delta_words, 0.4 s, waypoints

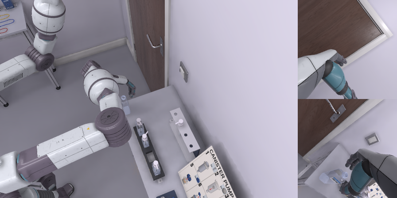R -205 1289 789, 13 92 -37, 94 0 35, 64, tips 21 16 153, 34 101 155, 9 100 155. L -186 688 974, 86 0 -52, -52 2 -86, 119, tips 21 14 152, 30 -130 154, 6 -130 154. Camera 1458, -4 86 51, 100 5 0

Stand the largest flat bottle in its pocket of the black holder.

R down 55 away 1 tipaway 0 close 32t500517500i500482500m500482500 L right 1 down 1 away 1 tipaway 0t500500500
